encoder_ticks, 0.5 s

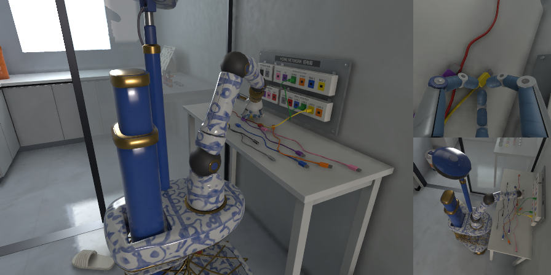R joints -13 19 24 100 22 31 12, 496 379 16, 26 56 -79, 95 0 32, 17, tips 0 -15 131, 15 9 132, -15 8 132. Torso joints 262. Base. Camera -255 -726 443, 37 84 -39, 91 -41 -1
1895,2264,2318,3185,2301,2401,2183,17,0,-15,131,15,9,132,-15,8,132,262,0,0,2048

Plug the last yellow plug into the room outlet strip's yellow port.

1892,2275,2318,3188,2300,2387,2181,19,0,-18,133,15,8,133,-15,8,132,261,0,0,2048
